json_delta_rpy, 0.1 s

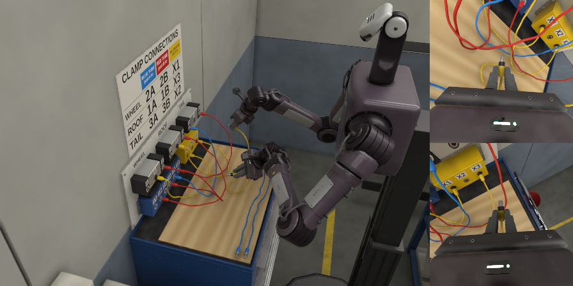R 549 -212 189, 46 -20 -86, -40 -92 0, 13. L 485 -12 99, 67 -13 -73, 33 -83 45, 12. Base. Camera 233 1131 1085, 23 -78 -58, -96 -29 0

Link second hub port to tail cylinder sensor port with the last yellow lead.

{"right": {"position": {"x": 9.8, "y": 2.5, "z": 6.7}, "rotation": {"roll": 0.0, "pitch": 0.1, "yaw": 3.6}, "grip": 0.00}, "left": {"position": {"x": 3.6, "y": -21.9, "z": 1.4}, "rotation": {"roll": -1.9, "pitch": -0.5, "yaw": -3.5}, "grip": 0.00}}
